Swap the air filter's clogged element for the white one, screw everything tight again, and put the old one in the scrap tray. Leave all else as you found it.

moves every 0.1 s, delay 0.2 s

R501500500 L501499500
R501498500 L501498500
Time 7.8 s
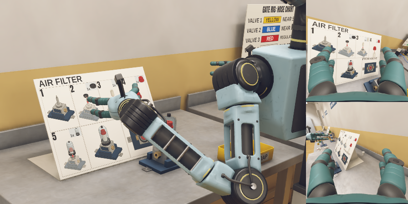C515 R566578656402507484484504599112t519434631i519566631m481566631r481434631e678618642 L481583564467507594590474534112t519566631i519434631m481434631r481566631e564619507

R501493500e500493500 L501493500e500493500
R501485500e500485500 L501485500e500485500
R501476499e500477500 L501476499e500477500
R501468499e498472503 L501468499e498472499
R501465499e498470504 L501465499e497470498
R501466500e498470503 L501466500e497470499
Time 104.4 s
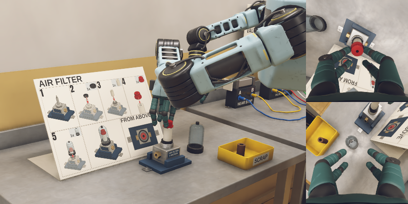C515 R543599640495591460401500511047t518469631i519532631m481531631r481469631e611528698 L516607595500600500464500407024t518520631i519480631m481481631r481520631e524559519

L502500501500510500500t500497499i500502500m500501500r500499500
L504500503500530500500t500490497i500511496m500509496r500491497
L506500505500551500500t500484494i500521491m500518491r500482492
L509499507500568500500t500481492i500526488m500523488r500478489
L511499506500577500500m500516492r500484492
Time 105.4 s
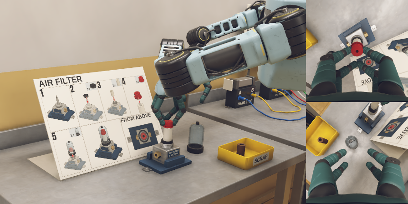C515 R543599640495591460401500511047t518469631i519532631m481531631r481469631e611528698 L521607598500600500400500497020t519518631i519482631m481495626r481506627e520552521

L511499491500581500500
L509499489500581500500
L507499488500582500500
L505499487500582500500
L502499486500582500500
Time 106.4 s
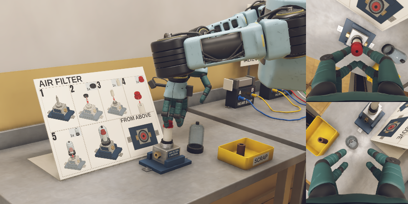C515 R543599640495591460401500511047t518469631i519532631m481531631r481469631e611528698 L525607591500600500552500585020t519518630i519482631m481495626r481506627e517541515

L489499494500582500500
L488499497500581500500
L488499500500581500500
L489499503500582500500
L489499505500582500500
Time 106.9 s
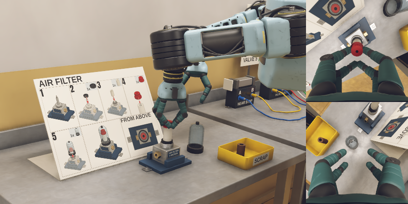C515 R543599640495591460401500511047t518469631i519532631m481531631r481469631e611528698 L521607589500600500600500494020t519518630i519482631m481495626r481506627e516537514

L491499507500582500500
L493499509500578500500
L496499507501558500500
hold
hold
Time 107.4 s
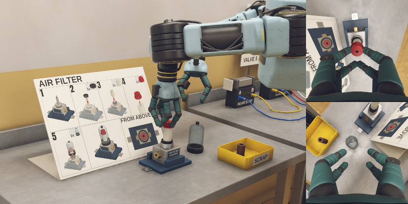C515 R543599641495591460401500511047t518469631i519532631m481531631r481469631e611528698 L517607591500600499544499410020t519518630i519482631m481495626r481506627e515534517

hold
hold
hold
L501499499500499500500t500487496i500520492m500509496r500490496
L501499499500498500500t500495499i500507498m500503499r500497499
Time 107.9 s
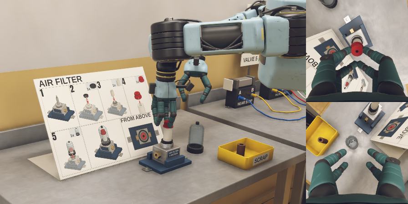C515 R543599640495591460401500511047t518469631i519532631m481531631r481469631e611528698 L516607592500600500525500403020t519518630i519482631m481495626r481506627e515534518

L501499499500496500500t500501500i500499500m500499500r500501500
L501499497500491500500t500503500i500497500m500497500r500503500
L503499495500471500500t500504500i500496500m500496500r500504500
L505499492500449500500
L508500490500432500500t500501500i500499500m500494501r500506501
L510500490500423500500m500490503r500508502
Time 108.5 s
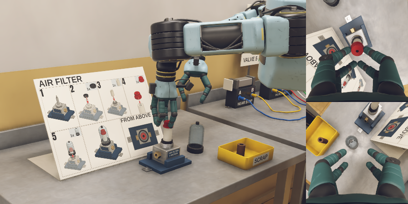C515 R543599641495591460401500511047t518469631i519532631m481531631r481469631e611528698 L517607592500600500540500408027t519522631i519478631m481492627r481510627e515535517

L512500492500420500500i500499500m500489503r500509503
L513500494500419500500m500491503r500508502
L514500497500418500500m500494502r500506502
L514500500500418500500m500496501
L513499503500418500500
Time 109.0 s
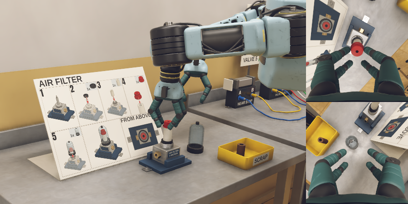C515 R543599640495591460401500511047t518469631i519532631m481531631r481469631e611528698 L520607589500600500599500485030t519523631i519477631m481480630r481520630e516537514

L512499505500418500500
L510499507500418500500
L508499509500418500500
L506500510500418500500
L503500512500419500500
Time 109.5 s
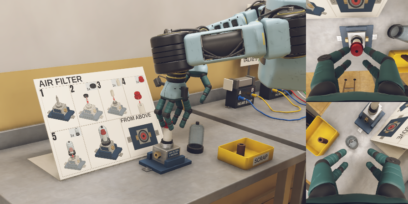C515 R543599641495591460401500511047t518469631i519532631m481531631r481469631e611528698 L525607591500600500560500580030t519523631i519477631m481477631r481522631e517542516

L501500512500419500500
L498499512500419501500
L496500510500418501500
L493499509500418501500
L491500506500418500500e507517506
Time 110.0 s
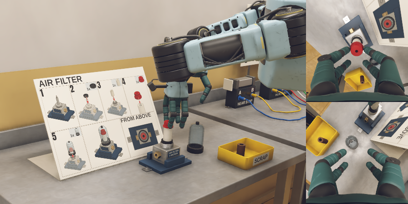C515 R543599641495591460401500511047t518469631i519532631m481531631r481469631e611528698 L525607595500600500458500591030t519523631i519477631m481477631r481522631e518547520

L489499504500418500500
L489500501500418500500
L489500499500418500500
L489500496500419501500
L489500494500419501500
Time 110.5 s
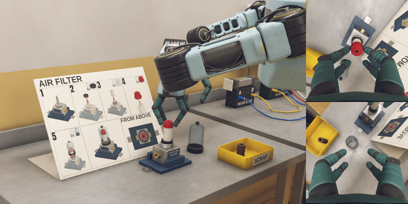C515 R543599640495591460401500511047t518469631i519532631m481531631r481469631e611528698 L521607598500600500400500506030t519523631i519477631m481477631r481522631e521553521

L490500491500419501500
L492500490500422500500
L495500492500442500500
L498499494500465500500
L500499497
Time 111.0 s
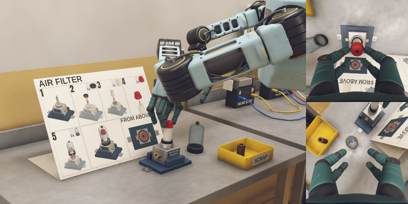C515 R543599640495591460401500511047t518469631i519532631m481531631r481469631e611528698 L517607596500600500446500416030t519523631i519477631m481477631r481522631e523558520

hold
hold
hold
Lt500495500i500505500m500504500r500495500
L501500499500501500500
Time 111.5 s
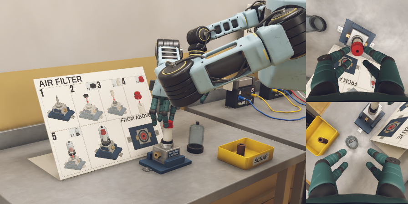C515 R543599641495591460401500511047t518469631i519532631m481531631r481469631e611528698 L517607595500600500465500406030t519523631i519477631m481477631r481522631e524559519

L501499499500502500500t500495500i500505500m500504500r500495500
L501499499500503500500t500501500i500505500m500504500r500495500
L501499500501505500500i500500499m500504500
L501500501501510500500t500495498i500505498m500503499r500496498
L503500503500530500500t500487496i500514495m500512495r500487495
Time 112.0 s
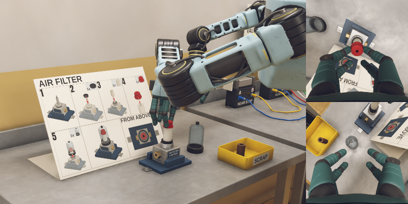C515 R543599640495591460401500511047t518469631i519532631m481531631r481469631e611528698 L517607595500600500462500407024t519521632i519480631m481483631r481516631e523558519

L506500505500551500500t500482493i500523490m500520490r500479490
L509499507500568500500t500481493i500526489m500521490r500480490
L511499507500577500500i500526488m500514493
L513499504501580500500
L514499502501581500500
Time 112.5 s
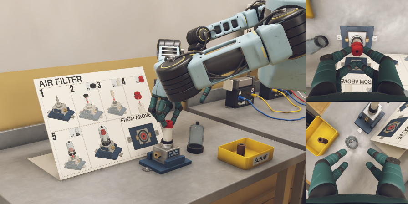C515 R543599640495591460401500511047t518469631i519532631m481531631r481469631e611528698 L518607597500600500415500447020t519518631i519482631m481494626r481505627e522555521

L514499499501581500500
L514499496500581500500
L513499493500581500500
L511499491500581500500
L509499489500582500500
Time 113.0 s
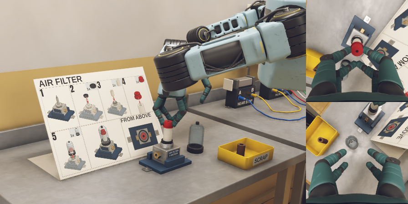C515 R543599641495591460401500511047t518469631i519532631m481531631r481469631e611528698 L523607597500600500413500549020t519518631i519482631m481494627r481505627e520550521

L507499488500582500500
L505499487500582500500
L502499486500581500500
L499499486500581500500
L496499487500581500500
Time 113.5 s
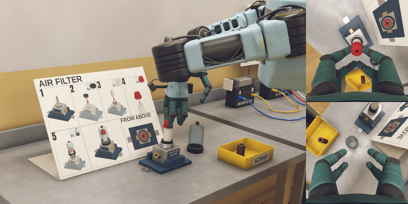C515 R543599640495591460401500511047t518469631i519532631m481531631r481469631e611528698 L526607593500600500502500600020t519518631i519482631m481494627r481505627e517544518

L494499488500582500500
L492499490500582500500
L490499492500582500500
L489499494500581500500
L488499497500581500500
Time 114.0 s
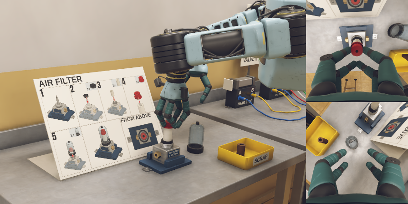C515 R543599640495591460401500511047t518469631i519532631m481531631r481469631e611528698 L524607589500600500583500555020t519518631i519481631m481494627r481505627e516540515

L488499500500581500500
L488499503500582500500
L489499505500582500500
L491499508500582500500
L493499509500578500500
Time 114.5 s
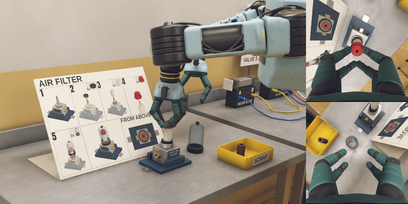C515 R543599640495591460401500511047t518469631i519532631m481531631r481469631e611528698 L518607589500600500583500444020t519518631i519482631m481494627r481505627e515536515

L496499507501558500500
hold
L500499501501515500500
hold
hold
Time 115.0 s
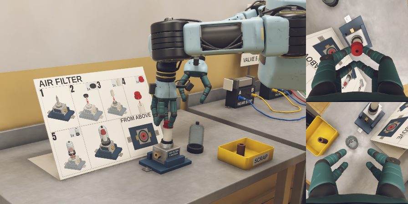C515 R543599640495591460401500511047t518469631i519532631m481531631r481469631e611528698 L516607592500600500526500403020t519518631i519482631m481494627r481505627e515534518

hold
L501499499500499500500t499487495i500520492m500509496r500491495
L501499499500498500500t500495499i500507498m500503499r500497499
L501499499500496500500t500501500i500499500m500499500r500501500
L501499498500490500500t500503500i500497500m500497500r500503500
L503500495500471500500t500504500i500496500m500496500r500504500
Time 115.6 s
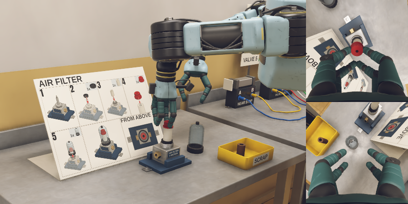C515 R543599640495591460401500511047t518469631i519532631m481531631r481469631e611528698 L516607592500600500526500403022t519519631i519481631m481493627r481506627e515534518

L505500492500450500500
L508500490500433500500i500499500
L510500490500424500500m500493502r500509502
L512499492500420500500m500491503r500511503
L513499494500419500500m500491503r500511503
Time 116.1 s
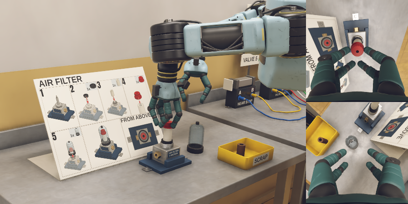C515 R543599641495591460401500511047t518469631i519532631m481531631r481469631e611528698 L518607590500600500577500436029t519523631i519477631m481488627r481511628e515535515

L513499497500419500500i500499500m500493502r500508502
L513500499500419500500
L513500503500419500500m500497501
L512500505500419500500
L511500507500418500500
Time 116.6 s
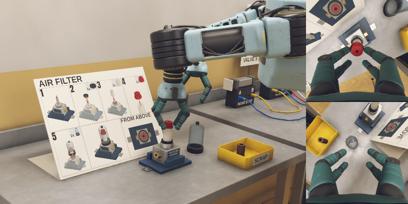C515 R543599641495591460401500511047t518469631i519532631m481531631r481469631e611528698 L522607589500600500593500536030t519523631i519477631m481478631r481522631e516539514

L508499509500418500500
L506500510500419500500
L504499511500419501500
L501500511500419501500
L498499511500419500500
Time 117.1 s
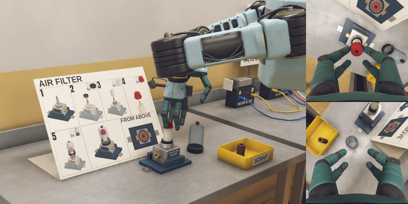C515 R543599641495591460401500511047t518469631i519532631m481531631r481469631e611528698 L525607593500600500513500599030t519523631i519477631m481477631r481522631e517544517

L496500510500419500500
L494500509500423500500
L495500506500442500500
hold
hold
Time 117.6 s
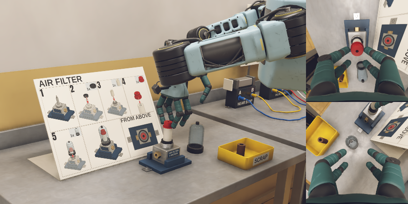C515 R543599640495591460401500511047t518469631i519532631m481531631r481469631e611528698 L524607597500600500427501568030t519523631i519477631m481477631r481522631e519548520

hold
hold
hold
Lt500495500i500505500m500505500r500496501
hold
L501499499500501501500t500495500i500505500m500505500r500496500
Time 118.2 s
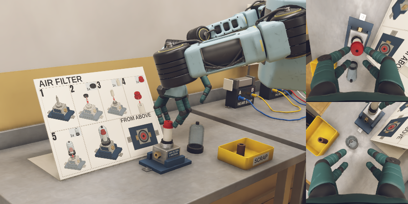C515 R543599640495591460401500511047t518469631i519532631m481531631r481469631e611528698 L523607597501600500415501552030t519523631i519477631m481477631r481522631e519549521

L502499498500503501500t500499500i500501500m500505500r500494500
L502499498500505500500t500491496i500514495m500513495r500487495
L503500497500511500500t500482492i500528488m500525488r500474488
L504500495500530500500t500475487i500536479m500531480r500468480
L507499492500552500500t500477489i500535481m500522486r500477486
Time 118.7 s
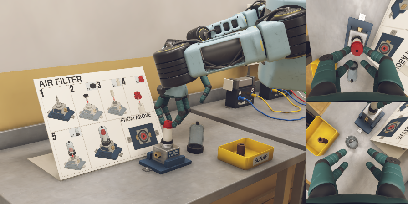C515 R543599641495591460401500511047t518469631i519532631m481531631r481469631e611528698 L523607597500600500416500555021t519518631i519481631m481489629r481511629e519549521

L507499489500570500500t500477490
L506499487500579500500m500520488
L504499486500582500500r500480487
L501499485500583500500
L498499486500583500500
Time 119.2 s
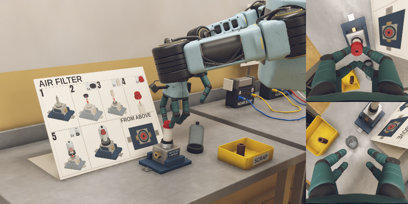C515 R544599641495591460401500511047t518469631i519532631m481531631r481469631e611528698 L525607595500600500475500597019t519517630i519482631m481495626r481505626e518545518

L495499487500583500500t500478490i500533482m500519488r500481488
L492499488500584500500i500533483m500518489r500482489
L490499490500584500500t500479491i500532483
L488499493500584500500
L488499496500582500500m500518490
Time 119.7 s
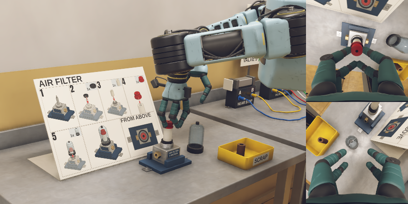C515 R543599640495591460401500511047t518469631i519532631m481531631r481469631e611528698 L524608590500600500575500566019t519517630i519482631m481495626r481505626e516539515

L489499498500574500500
L490499500500563500500
L492499501500553500500
L494499502500546500500
L495499503500539500500
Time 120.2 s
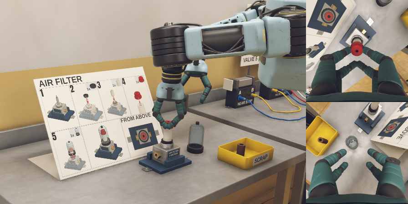C515 R543599640495591460401500511047t518469631i519532631m481531631r481469631e611528697 L520608589500600500596500474019t519517630i519482631m481495627r481505627e515536514

L496499503500534500500i500531484m500517490r500483490
L497499502500529500500
L498499502500524500500
L499499502500516500500
hold
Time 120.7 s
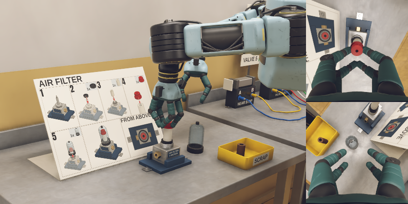C515 R543599640495591460401500511047t518469631i519532631m481531631r481469631e611528698 L518608590500600500573500431019t520517630i519482631m481495627r481505627e515535516

Lt499480492i501531484
hold
hold
Li501530485m500516491
Lt499484494i501523490m500512493r500488493
Lt500495498i500508497m500504498r500496498
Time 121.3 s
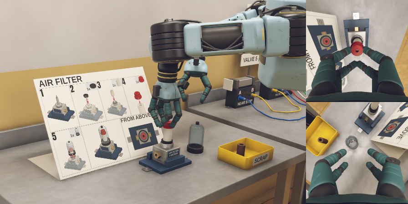C515 R543599640495591460401500511047t518469631i519532631m481531631r481469631e611528698 L517607590500600499565500424020t520518631i519482631m481495627r481505627e515535516

Lt500501500i500499500m500499500r500501500
L501500499501499500500t500503500i500497500m500497500r500503500
R501500498501500500500 L501498498t500504500i500495500m500495500r500504500
R503502491505499500500 L501488498500500500500t499517500i500483500m500478503r500522503
R505504483510498499500 L499476496t499526500i500477500m500468504r500532504
R507507474518497499500 L492469489500499501500t499518500i500481500m500471503r500529503
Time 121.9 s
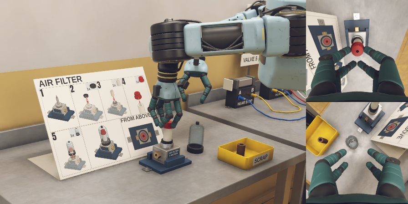C515 R544600640496592461401500511047t518469631i519532631m481531631r481469631e611529698 L517607590500600500566500425034t520526631i519476631m481487628r481513628e515534516

R509510468524496498500 L481470477502495504500i500489500m500481501r500519501
R509515464529496498500 L467479460503488507500
R509521463529496499500 L455488447506481511500
R506529471522497500500 L448495437508474514500m500498500r500502500
R504536481 L444499432510470516500
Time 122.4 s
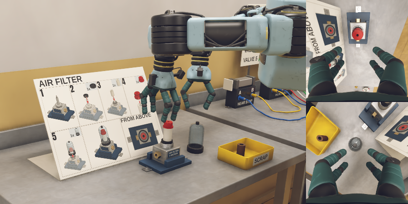C515 R547605630500599489400501506047t518469631i519532631m481531631r481469631e592536695 L509597581494600503572506431070t519544631i519457631m481459631r481542631e515529504

R503538491 L445500432511469517500m500499500
R504537497 L446501433512470517500r500501500
R503535500 L450502439512474515500
R502534500 L455502446510479512500
R501532500 L464501457507486508500
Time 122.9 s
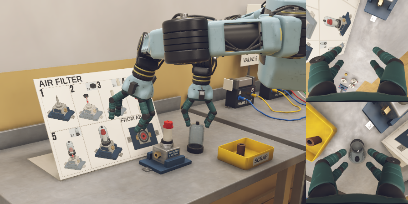C515 R547617626500600500400500504047t518469631i519532631m481531631r481469631e583544691 L489597559473596510588529462070t519544631i519457631m481458631r481543631e521528483

R500528500 L473501469505491505500
R501520500 L484500481503495503500
hold
hold
hold
